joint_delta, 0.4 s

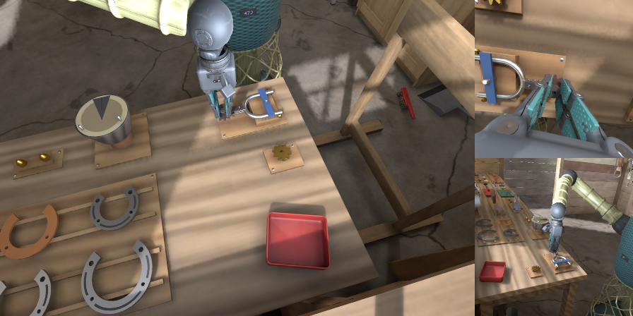R joints 132 45 58 119 -65 -77 -111, 620 -166 924, 0 0 -100, -12 -99 0, 18. Torso joints 459. Base. Camera 1059 -192 1452, -46 6 -88, 20 98 -4

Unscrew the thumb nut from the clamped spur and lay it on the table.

R468513541499485474145482 B500500500
